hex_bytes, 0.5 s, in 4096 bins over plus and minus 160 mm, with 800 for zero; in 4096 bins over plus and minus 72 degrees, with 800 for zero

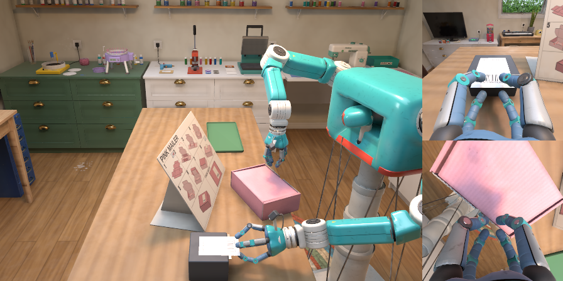R 247 644 1153, 0 100 -1, -41 1 91, 22, tips 0 -18 123, 17 0 124, 0 17 123, -18 0 124. L 89 696 759, -98 20 -1, -15 -69 71, 35, tips 0 24 123, 25 0 123, 0 -25 123, -25 0 123. Base. Camera 773, 0 43 90, 100 -1 0

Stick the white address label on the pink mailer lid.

800800800800800800D378008008008008008008008008008008008008038038117FE7F97FFC8D8007CA8027C68007F98008427FA8428007FA800800800
